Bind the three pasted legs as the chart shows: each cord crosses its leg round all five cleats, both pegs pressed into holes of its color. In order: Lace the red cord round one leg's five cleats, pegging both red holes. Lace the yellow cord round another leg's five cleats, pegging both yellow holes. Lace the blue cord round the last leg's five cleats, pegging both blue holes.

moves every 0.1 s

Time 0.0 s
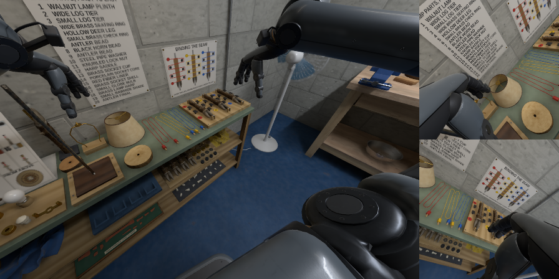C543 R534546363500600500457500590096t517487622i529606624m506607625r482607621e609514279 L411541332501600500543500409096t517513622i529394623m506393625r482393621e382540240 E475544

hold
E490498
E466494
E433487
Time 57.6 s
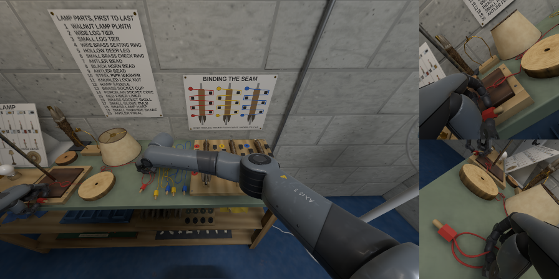C540 R430632347500600505402499519000t517539607i524550608m506544567r487541560e533570300 L340626310499596528509528404008t517472607i525438609m506456575r487460567e382566197 E500540

R499500514e487489499 Lt500498500i500505500
R499499515r500501499e485487498 Lt500497500i500505500
R499498514e485490496 Lt500497500i500505500
R498499514e481491493 Lt500500499i500502499m500500499r500500499
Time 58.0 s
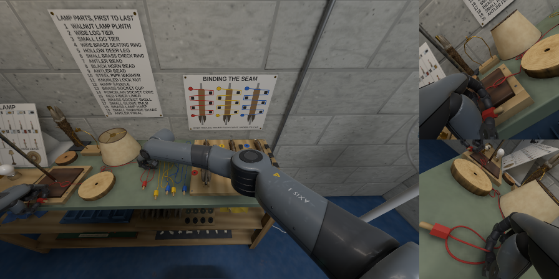C540 R430632353500600505402499519000t517539607i524550608m506544567r487542559e526565298 L340626310499596528509528405004t517470608i525442610m506456575r487460567e382566197 E500540

R498499515e476491489 Lt500499499i500503498m500500497r500500497
R498499513e473493486 Li500502497
R499499508e480496488 Lt501496499i500504498m500500497r500500497
Re491499494 Lm500500497r500500497
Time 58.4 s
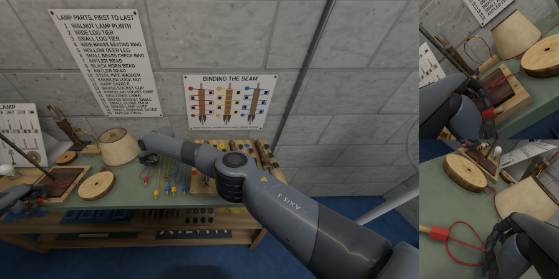C540 R429632358500600505402499519000t517539607i524550608m506544567r487542559e517562294 L340626310499596528509528404005t517470607i525442609m506456572r487460564e382566197 E500540

Lm500500497r500500497
Lt500497499m500500497r500500497
hold
Lm500500497r500499498
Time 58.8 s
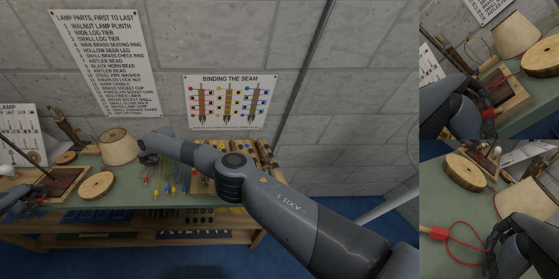C540 R429632357500600505402499519000t517539607i524550608m506544567r487542559e516562293 L340626310499596528509528404004t517470607i525442609m506456569r487459560e382566197 E500540

Rt500501499i500500499m500500502r500499502 L501499500
Rt500496500i501506500m500500505r500499505 L501497500
Rt500494501i501510501m500500507r500498507 L500493500
Rt500494501i501510501r500499505 L500489500499501500500e498493501
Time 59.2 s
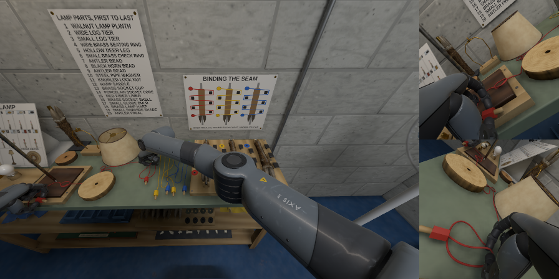C540 R429632358500600505402499519000t517535607i525557609m506544573r487540565e516562293 L340624310499596528509528404004t517470607i525442610m506456567r487459559e382566197 E500540

Rm500500503 L503483501498506501500e497492503
R500499500i500502500r500500501 L506478503496512502500
R500495499500501501500 L509476505495515503500
R500490497500502501500 L513477506495516503500
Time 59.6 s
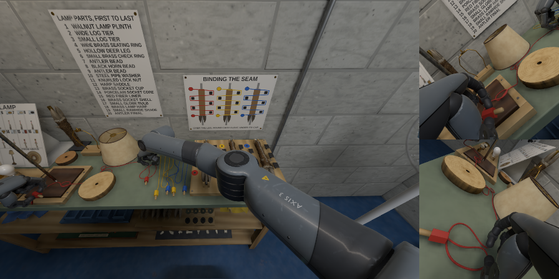C540 R429630357500600506402499520004t517532608i525561609m506544575r487540567e518562294 L343615312500597523491522403004t517470607i525442609m506456567r487459559e381563199 E500540

R502486494500504500500 L518481508495516503500
R502483490500505500500 L521485511495517503500
R502486485500505500500 L523487512495517503500
R502491481500504500500e521484511 L524489513495516503500e492489519
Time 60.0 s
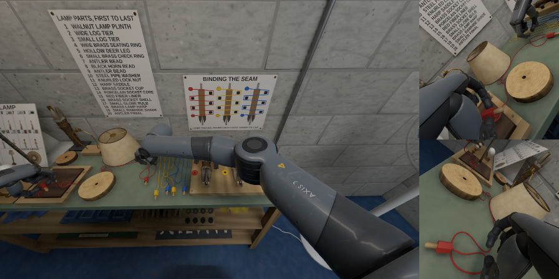C540 R430624352500600506404499527004t517532608i525561609m506544575r487540567e529557301 L353609316500599515466514407004t517470607i525442609m506456567r487459559e378561205 E500540

R501495478500504500500 L525490512494516503500e493486520
R501497478499505500500 L526490512494517502500e494487521
R501498482499504500500 L526490513495517502500e495488522
R501499487500502500500 L524491513495516503500e495484523
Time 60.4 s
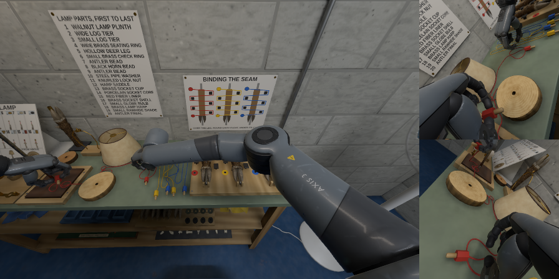C540 R430623344501600505405499532004t517532608i525561609m506544575r487540567e535552304 L364605322498600508444505418004t517470607i525442609m506456567r487459559e375555215 E500540

L520493510496512502500
R500500498 L515494507497509501500
L508496504
L502499501
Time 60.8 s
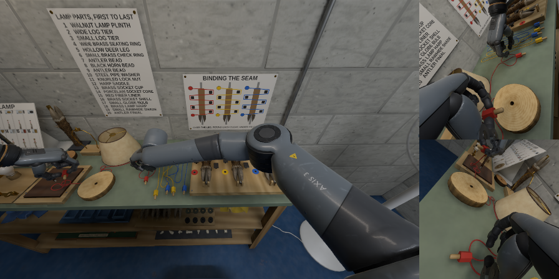C540 R430622342501600505405499533004t517532608i525561609m506544575r487540567e535551304 L369602324497600504435501424004t517470607i525442609m506456567r487459559e374550221 E500540

L500500500500500500500
hold
L500500500
R501501500500497500500
R500502499500493501500
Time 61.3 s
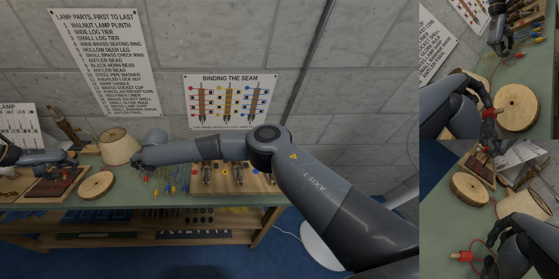C540 R430622342500600505404499529004t517532608i525561609m506544575r487540567e536551304 L369602325497600504435501424004t517470607i525442609m506456567r487459559e374550221 E500540

R500504499500488501500
R500505499500485500500
R501506500499484499500
R500506499499483499500
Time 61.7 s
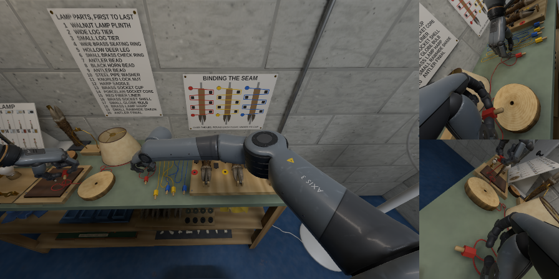C540 R430625342499600505400499508004t517532608i525561609m506544575r487540567e534555304 L369602324497600504435501424004t517470607i525442609m506456567r487459559e374550221 E500540

R500506499500483500500e488510495
R500507498500484500500e487509494
R500510498500487500500e487508493
R499513499500492500500e489507493
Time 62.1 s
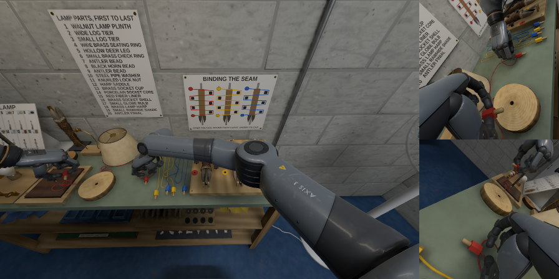C540 R430629342498600505401498487004t517532608i525561609m506544575r487540567e529560301 L369603325497600504435501424004t517470607i525442609m506456567r487459559e374550221 E500540

R500512500500496500500e492504495
R500510500e495502496
R500506500e497500498
R500504500
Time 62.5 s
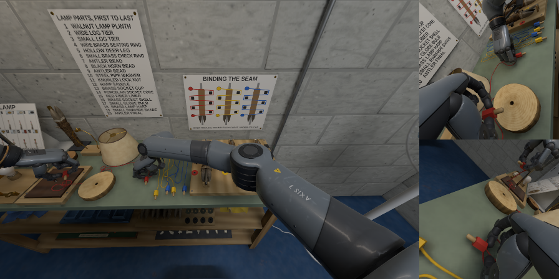C540 R430633342498600505401498485004t517532608i525561609m506544575r487540567e526561299 L369602325497600504435501424004t517470607i525442609m506456567r487459559e374550221 E500540

hold
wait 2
Rt500506500i499495500
R500501500
Rt500505500i499495500 Lt502497500i500505497
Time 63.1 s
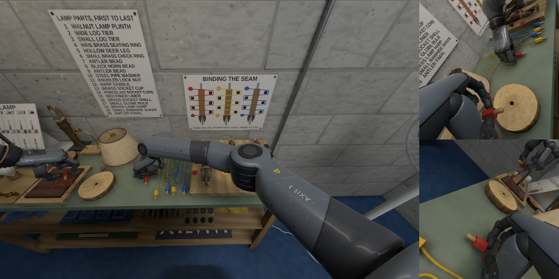C540 R430633342498600505401499485000t517535607i525557609m506544575r487540567e526561299 L369602325497600504435501424004t517470607i525442609m506456567r487459559e374550221 E500540

Ri499495500
Rt500502501i499495500
Ri499495499
Rt500503500i499495498
